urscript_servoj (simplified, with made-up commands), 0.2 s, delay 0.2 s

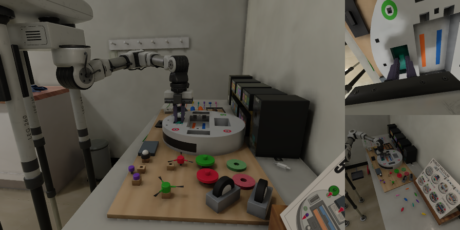R joints -73 99 89 125 83 86 40, 629 70 87, 0 0 -100, 100 -3 0, 17. Torso joints 639. Base. Camera 720 -696 339, -15 95 -29, 99 15 -2
servoj([-1.2717, 1.7194, 1.5585, 2.1774, 1.4418, 1.4966, 0.6962])
rq_move(216)
set_torso([0.639])
set_base([0.000, 0.000, 0.0000])

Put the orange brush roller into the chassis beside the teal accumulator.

servoj([-1.3215, 1.7615, 1.4842, 2.0176, 1.3325, 1.5969, 0.8784])
rq_move(172)
set_base([0.000, 0.000, -0.0001])
